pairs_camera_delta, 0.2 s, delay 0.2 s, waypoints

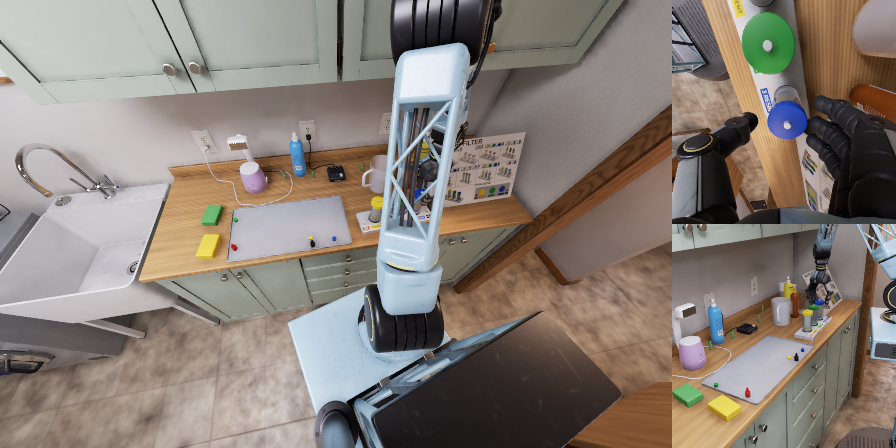R 359 -132 931, 1 59 81, 4 -81 58, 71, tips 0 -48 176, 30 46 178, 0 46 178, -30 45 178. Camera 1733, 0 -58 -81

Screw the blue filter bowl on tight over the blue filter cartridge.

position x=+4 y=+0 z=+0 rotation rx=-0.1 ry=-25.7 rz=-35.5 grip=+1 thumb thumb_x=+0 thumb_y=+0 thumb_z=+0 index index_x=+0 index_y=+0 index_z=+0 middle middle_x=+0 middle_y=+0 middle_z=+0 ring ring_x=+0 ring_y=+0 ring_z=+0
